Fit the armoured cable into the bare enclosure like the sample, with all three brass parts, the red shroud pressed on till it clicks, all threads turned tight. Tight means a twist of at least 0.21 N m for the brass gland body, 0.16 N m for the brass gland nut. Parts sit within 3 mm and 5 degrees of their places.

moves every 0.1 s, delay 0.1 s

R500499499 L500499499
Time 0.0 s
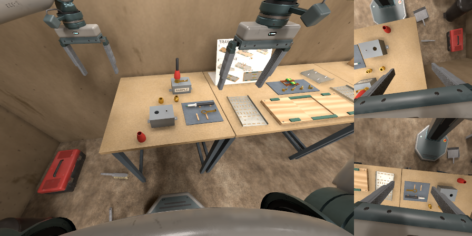C551 R558560335500600500400500492128e636507304 L418570376500600500400500492128e374516305

R499507503500505500500
R499519511499514500500
R498534520498525500500
R497546528497534499460e492515517
R497554532497539499460e489517520
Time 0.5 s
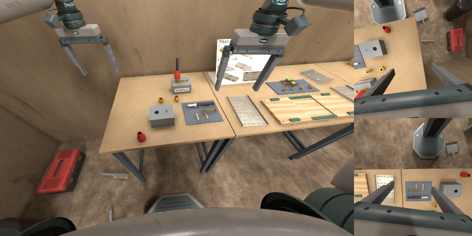C551 R558567339500600498400500508113e636509306 L418570377500600500400500492128e374516305

R497558534497542498460e487518522
R497559534498543498460e486520523
R497560535498543498487e484522524
R497560535498543497500e482523525
R496560536498543497500e479524526
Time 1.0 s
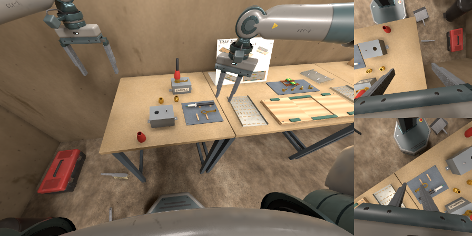C551 R557592354500600493424505565045e630518316 L418570376500600500400500492128e374516305

R496559535498543496500e477524526
R496559535498542496500e475524526
R497556532498539496500
R497552529499534497500
R498543521499525498500
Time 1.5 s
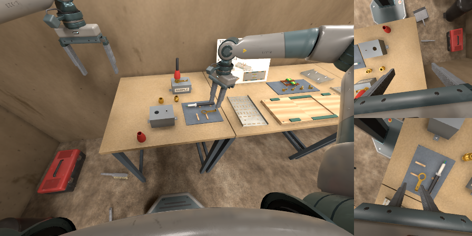C551 R556615367501599488470511595045e621527325 L418570376500600500400500492128e374516304

R499532512500516499500
R499520505
R500510501
hold
hold
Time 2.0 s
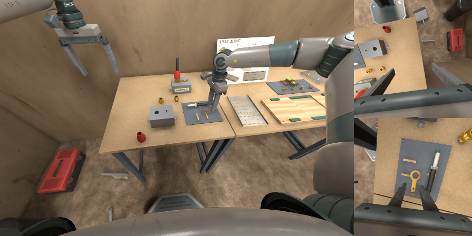C551 R555624371500599488484512598045e619532328 L418570376500600500400500492128e374516304

hold
hold
hold
R500498498
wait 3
R500501499500500500481
R500510499502500500500
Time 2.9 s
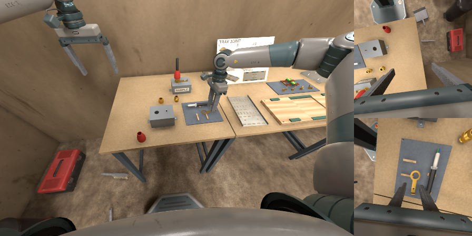C551 R555624371500599488484512598045e619532327 L418570376500600500400500492128e374516304

R500520499505499500500
R500523499505499500500
R501520499
R500512499502500500500
hold
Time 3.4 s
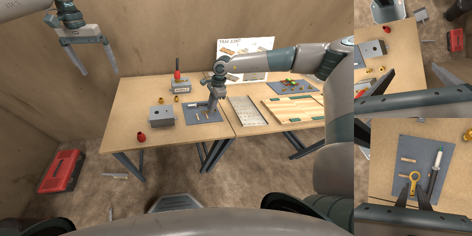C551 R555630371500600492483508598026e620534328 L418570376500600500400500492128e374516304

R500501499501500500500
hold
hold
R500499499500500500473
hold
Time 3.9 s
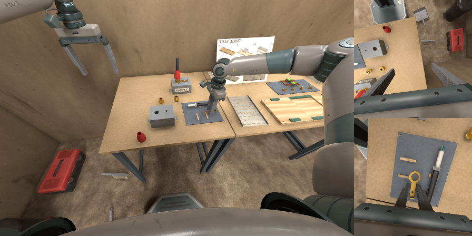C551 R555632371500600493483507598026e620535328 L418570376500600500400500492128e374516304

hold
hold
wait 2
R497486498501500500500 L506504501500489500500
R492473497e496485500 L513509504500478500500
R477463495504500500500e488477503 L521514507500464500500
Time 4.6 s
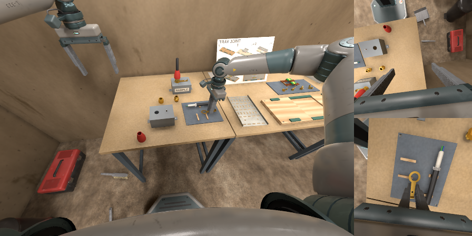C551 R554629370500600494483506598014e620534327 L419571377500600500401500483128e374516305

R461463491505501500500e478475508 L525517509500456500500
R446469488508501500500e468477513 L528520511501451500500
R437474486508501500500e461479516 L528521512501449500460
R433478486509501500500e454481518 L529522512501448500460
R432480485509501500500e449482518 L529521511500448500460
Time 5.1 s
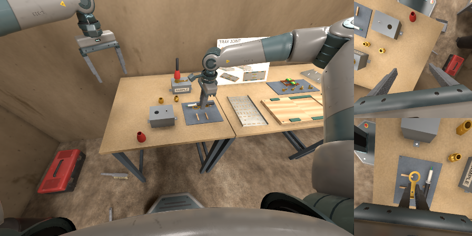C551 R538618368501600502484498599014e612526330 L429578381500600500426500433095e380516310

R432480485510501501500e446481516 L530521511500448500470
R431481484510501501500 L530521511500448500500
R431480484510501501500 L530521512501447500500
R431481484509501501500 L530521512501447500500
R432482485509501501500 L530521512501447500500e527504517
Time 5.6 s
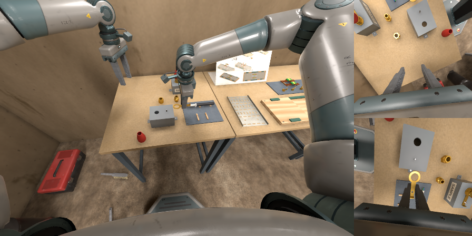C551 R511610362501599515486485598014e592517337 L440587386500600500488499401058e389517316

R436485485509501501500 L530521512501448500500e529504517
R446495488508501500500 L530520511501448500500e529504516
R458506490506501500500 L530521511501448500500e530505516
R474515493 L530521511501448500500
R487517496502500501500 L529521512501449500500
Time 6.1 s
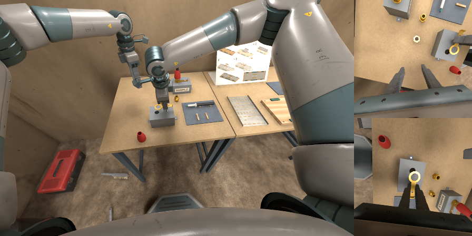C551 R487609358502597526487475596014e566513340 L453597391500600500561500421058e402518324

R496513498 L527521511501453500500
L524521509501460500500
L517520505500472499500
L510518502500483499500
L505512501
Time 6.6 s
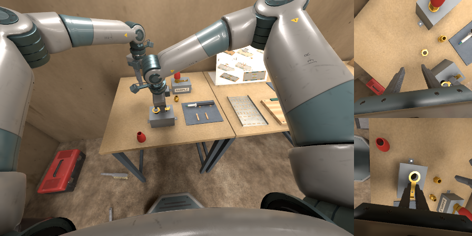C551 R486612358501596526487474596014e564516340 L461605394500600500592500461058e410522328

hold
R501499499 L501502499
hold
hold
hold
hold
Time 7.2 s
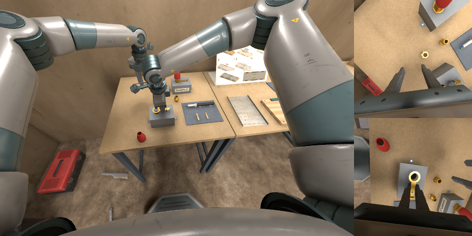C551 R486612358501596526487474596014e564516340 L462607394500600500593500463058e410523328

hold
L501498498
hold
L501497498
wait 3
R501500499
R501502499501501500500
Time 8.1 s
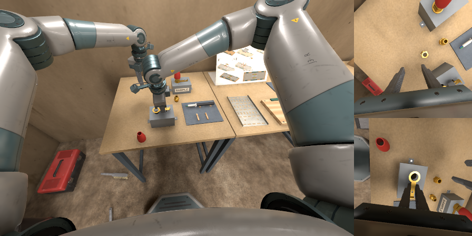C551 R486612358501596526487474596014e564516340 L462607394500600500593500463058e410523328

R501504499
R500506499
hold
R500503499
R501502499
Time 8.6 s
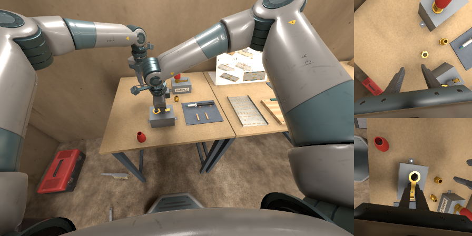C551 R486614358501596527488473596014e564517341 L462607394500600500593500463058e410523328

R501502499
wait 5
R501500499
hold
hold
R501500499500500500522
hold
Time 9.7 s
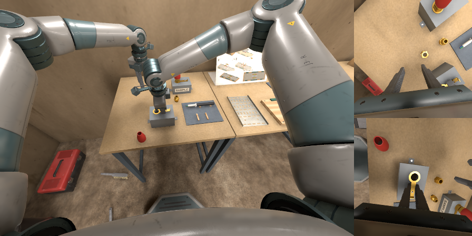C551 R486615358501596527488473596014e564517341 L462607394500600500593500463058e410523328

hold
hold
R503497496e499497499 L500499498
R506487497
R517479499
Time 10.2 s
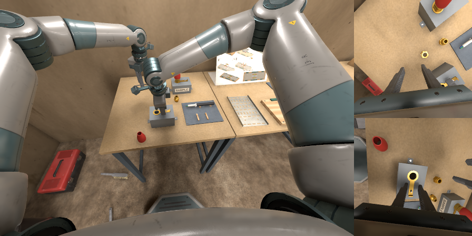C551 R486614358501596527489473596036e564516340 L462607394500600500593499463058e410523328

R532475503
R547482509498499504500 L506497499
R557492515495498510500 L514494500
R560502521492498516510e600527487 L529495502
R561509525489497521500e606539480 L545502504
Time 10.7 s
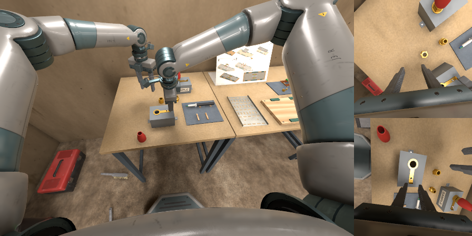C551 R498607360498597526488474596036e580513338 L463606394501600500593499463058e411523328

R560512528488497524500e602548474 L559510504
R559513529488496526500e595553468 L565516505
R558513530489497527500 L567518505
R558513530489497527500 L567520504
R557512530489497526500 L561520504
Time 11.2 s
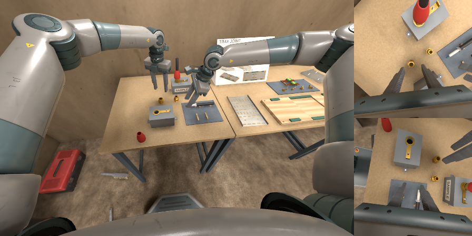C551 R523612372463592508490488599046e624535324 L486611396500600499593500463058e433528334

R557511530489496526500 L553520503501500500500
R553511527490497524500 L538519502
R546511523492497522500 L523518501
R534512517494498517500 L510514500
R520513510
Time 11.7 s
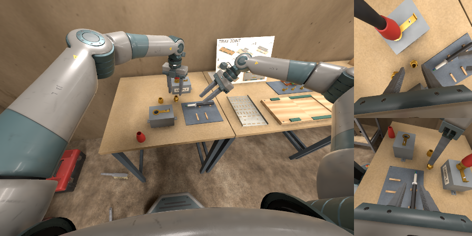C551 R543617382437577495489498599046e634551316 L503618397500600500593500463058e446534335

R508512504
R502508501
R500503499500500500500
hold
R499499499
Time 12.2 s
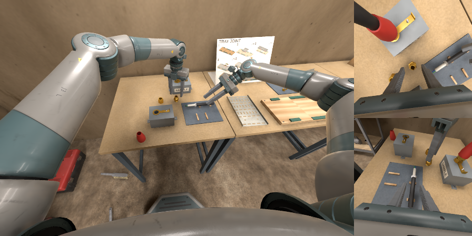C551 R549621385430571492488500599046e635557316 L504620398500600500593500463058e447535335

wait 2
L499499498
hold
R498498498
R497498498
hold
R498498499
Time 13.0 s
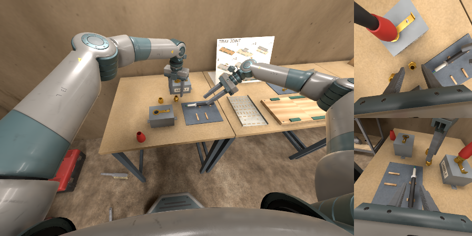C551 R548621384430571491488500599046e635557316 L504620397500600500593500463058e447535335

hold
hold
L499508499500500500486
L498517499
L498524499
L498524499
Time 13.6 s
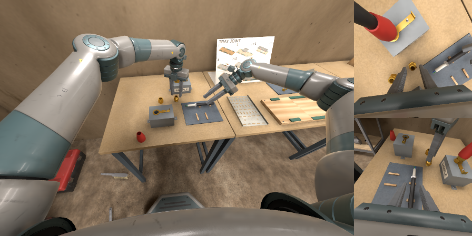C551 R548621385430571492488500599046e635557316 L504622398500600500593500463044e447537335

L498519499
L499514498
hold
hold
hold
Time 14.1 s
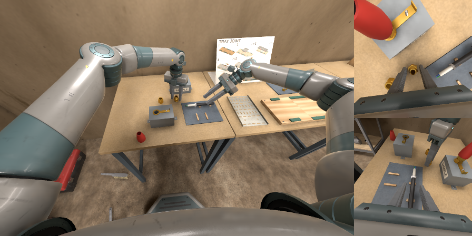C551 R548621385430571491488500599046e635557316 L504630398500600500593500463044e448541336

hold
L499499499500500500460
L499499499500500500460
L499499499500500500460
L499499498500500500490
L499499498500500500490
